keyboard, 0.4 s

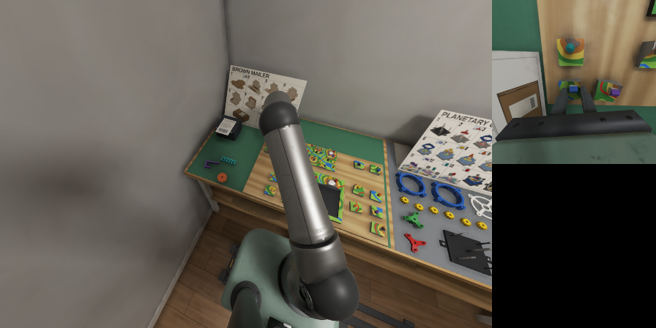R 157 680 613, 0 100 0, -26 0 -97, 25. Base. Camera 724, 0 84 55, 100 0 0

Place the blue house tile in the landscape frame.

> a1 x25
